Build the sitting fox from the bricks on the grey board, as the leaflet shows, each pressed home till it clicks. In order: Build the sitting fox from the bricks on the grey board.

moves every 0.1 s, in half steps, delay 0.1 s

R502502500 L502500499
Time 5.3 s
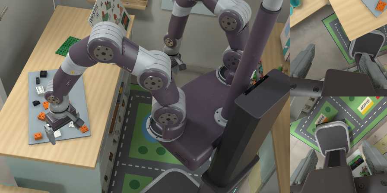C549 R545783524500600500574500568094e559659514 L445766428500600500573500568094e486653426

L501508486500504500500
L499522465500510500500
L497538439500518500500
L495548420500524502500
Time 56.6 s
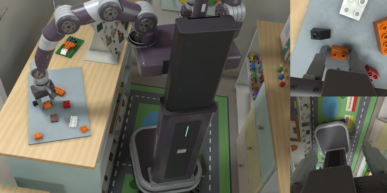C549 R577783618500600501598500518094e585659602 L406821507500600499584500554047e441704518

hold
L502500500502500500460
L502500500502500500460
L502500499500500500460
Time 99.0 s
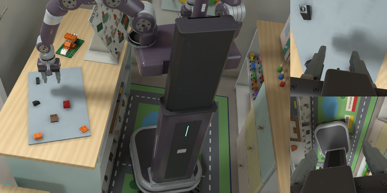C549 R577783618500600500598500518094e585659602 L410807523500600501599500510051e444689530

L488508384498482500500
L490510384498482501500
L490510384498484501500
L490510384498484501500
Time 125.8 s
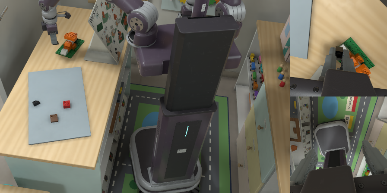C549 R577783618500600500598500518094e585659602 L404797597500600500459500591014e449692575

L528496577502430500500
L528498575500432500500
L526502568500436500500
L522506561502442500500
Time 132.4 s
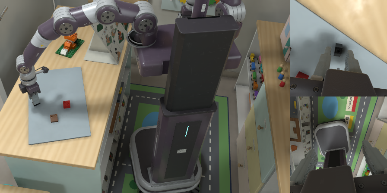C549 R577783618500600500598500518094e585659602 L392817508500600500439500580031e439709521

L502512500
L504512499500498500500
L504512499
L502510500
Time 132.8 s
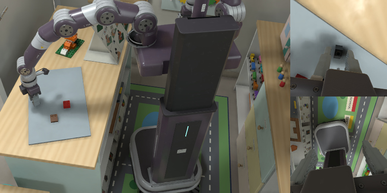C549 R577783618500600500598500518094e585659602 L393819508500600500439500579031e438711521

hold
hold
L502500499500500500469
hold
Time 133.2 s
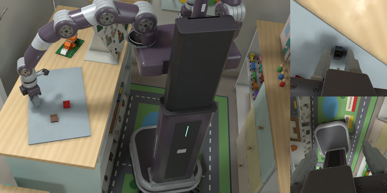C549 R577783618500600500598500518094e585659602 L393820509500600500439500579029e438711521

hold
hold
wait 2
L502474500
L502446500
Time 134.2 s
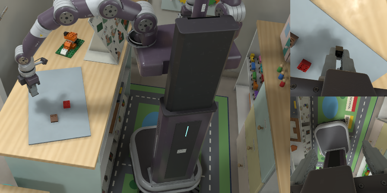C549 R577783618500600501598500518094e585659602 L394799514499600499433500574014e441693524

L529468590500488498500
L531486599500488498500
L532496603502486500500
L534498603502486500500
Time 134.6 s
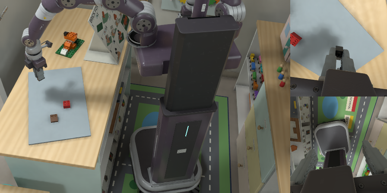C549 R577783618500600500598500518094e585659602 L399795533499600499427500568014e443684536

L536498604502486499500
L534496603502486499500
L534496603502486499500
L532496603500488500500
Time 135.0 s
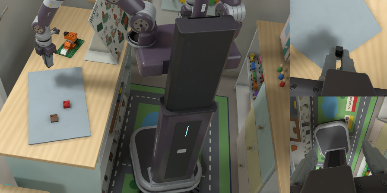C549 R577783618500600500598500518094e585659602 L406794555500600500420500560014e446681549

L534498601500488500500
L534498601502486500500
L534498603502486499500
L534498603502486499500
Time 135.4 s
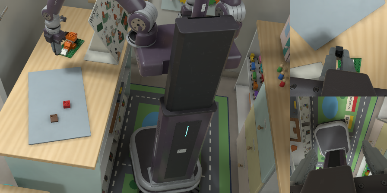C549 R577783618500600500598500518094e585659602 L413794579500600499414501551014e451680563

L534496603502486500500
L534496603502486500500
L534496603502488500500
L532498601502488500500
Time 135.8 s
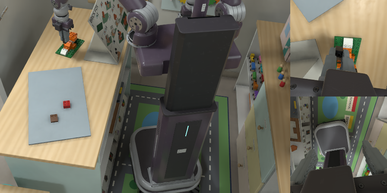C549 R577783618500600500598500518094e585659602 L419793599500600499410500544014e456682576

L530502592502488499500
L527508581502488499500
L519516554502492500500
L512520528
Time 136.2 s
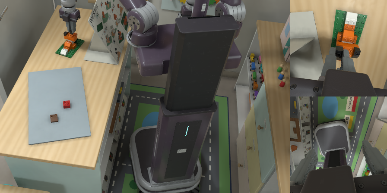C549 R577783618500600500598500518094e585659602 L423795615500600499407500536014e460686585

L506516510502498500500
hold
hold
hold
hold
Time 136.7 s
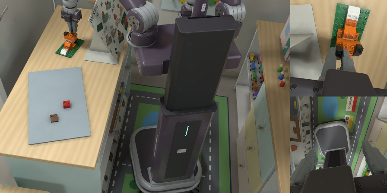C549 R577783618500600500598500518094e585659602 L424796617500600500407500536014e460688586

L500510500
L500522500
L500526500
L500522500
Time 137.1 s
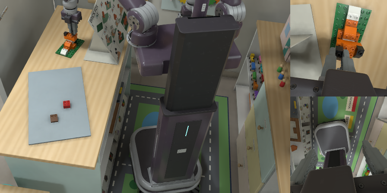C549 R577783618500600500598500518094e585659602 L423801617500600500407500536014e459691587

L502518499
L502514499
L502508499
hold
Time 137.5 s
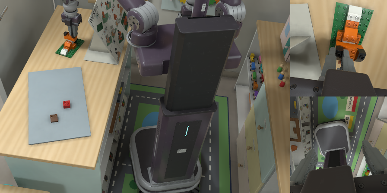C549 R577783618500600500598500518094e585659602 L424803617500600500407500536014e459694587

hold
L502504499
L502510499
L502514499
hold
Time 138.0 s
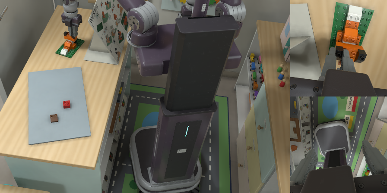C549 R577783618500600500598500518094e585659602 L424804617500600500407500536014e458694588

L502506499
hold
hold
L502508499
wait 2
L500500498500500500510
hold
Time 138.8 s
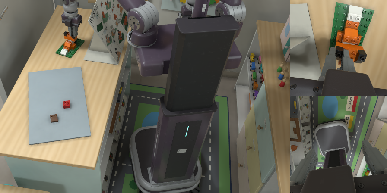C549 R578783618500600500598500518094e585659602 L424804617500600500407500536014e458694588

hold
L502500499
hold
hold
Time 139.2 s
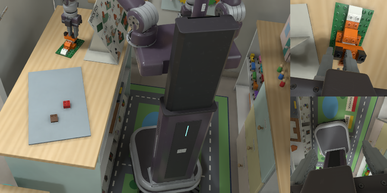C549 R577783618500600500598500518094e585659602 L423804617500600500407500536024e458694587

hold
L502478499
L504452501
L504432516
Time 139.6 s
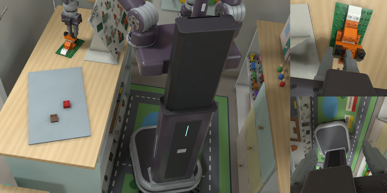C549 R577783618500600500598500518094e585659602 L424799617500600500407500536024e459690587

L507424531500500500540
L507432547498500500540
L509448556498500500540
L506464549500500500530
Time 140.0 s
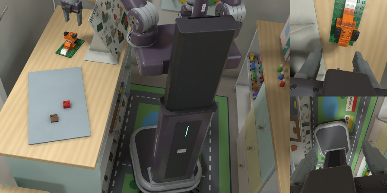C549 R577783618500600500598500518094e585659602 L425784628499600499407500536091e463684589

L506476534
L504488516
L503496505
hold
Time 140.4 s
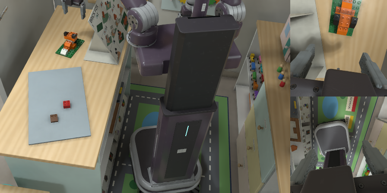C549 R577783618500600500598500518094e585659602 L425782632500600500407500536094e465684591

hold
hold
hold
hold
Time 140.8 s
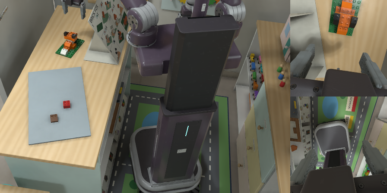C549 R577783618500600500598500518094e585659602 L425782632500600500407500536094e465684591

hold
hold
hold
hold
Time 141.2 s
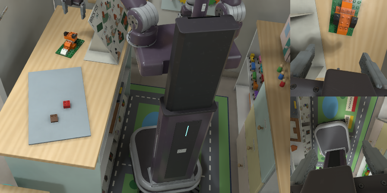C549 R577783618500600500598500518094e585659602 L425782632500600500407500536094e465684591

done
